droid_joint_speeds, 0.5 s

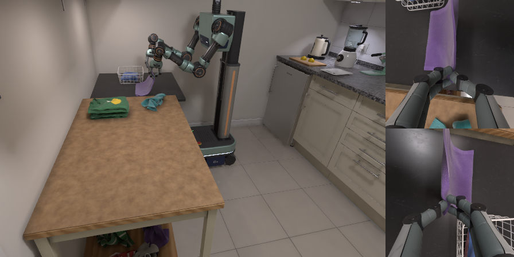R joints 22 -6 102 17 -112 6, 542 -118 115, 18 38 -91, 98 3 20, 0, tips 0 -12 144, 12 2 146, -12 2 145. L joints 23 -8 101 15 -112 5, 542 109 115, 17 -37 -91, -98 3 -20, 0, tips 0 9 144, 12 -3 147, -12 -2 146. Torso joints 691. Base. Camera 723 1762 632, -26 -83 -50, -96 27 5

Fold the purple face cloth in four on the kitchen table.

[-0.26, 0.04, 0.15, 0.11, 0.01, 0.02, 1.00, 0.000, 0.000, 0.000, 0.000, 0.000, 0.000, 0.000, 0.000, 0.000, -0.26, 0.02, 0.15, 0.08, 0.01, 0.00, 1.00, 0.000, 0.000, 0.000, 0.000, 0.000, 0.000, 0.000, 0.000, 0.000, 0.000, 0.000, 0.000, 0.000]
